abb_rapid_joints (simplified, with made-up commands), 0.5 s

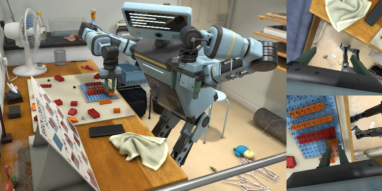R joints 144 34 -101 127 -72 81 14, 368 -111 51, 1 0 -100, -97 25 0, 25. L joints 37 121 22 116 131 -100 34, 333 384 228, 0 0 -100, 0 -100 0, 110. Torso joints 379. Base. Camera 1057 1035 645, -57 -71 -42, -79 61 5
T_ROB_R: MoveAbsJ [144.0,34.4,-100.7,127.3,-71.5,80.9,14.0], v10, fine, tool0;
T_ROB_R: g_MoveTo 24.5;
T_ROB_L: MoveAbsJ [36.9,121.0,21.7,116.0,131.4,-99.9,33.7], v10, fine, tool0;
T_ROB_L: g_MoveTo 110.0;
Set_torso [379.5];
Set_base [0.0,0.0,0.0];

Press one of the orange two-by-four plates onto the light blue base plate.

T_ROB_R: MoveAbsJ [143.3,34.6,-101.2,127.7,-72.7,80.4,14.2], v10, fine, tool0;
T_ROB_R: g_MoveTo 0.0;
Set_base [0.0,-0.1,0.0];
